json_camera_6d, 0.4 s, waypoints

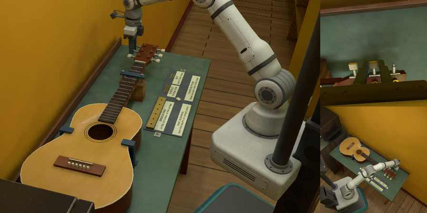R -121 -254 1687, -5 79 61, 25 -58 77, 24. Base. Camera 940, 5 -79 -61
{"arm": {"position": [-0.121, -0.254, 1.687], "rotation": [-0.968, -0.188, 0.168, 0.248, -0.582, 0.775], "gripper": 0.024}, "base": [0.000, 0.000, 0.000]}

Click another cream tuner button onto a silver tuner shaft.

{"arm": {"position": [-0.127, -0.255, 1.688], "rotation": [-0.967, -0.189, 0.169, 0.249, -0.582, 0.774], "gripper": 0.034}, "base": [0.000, 0.000, 0.000]}
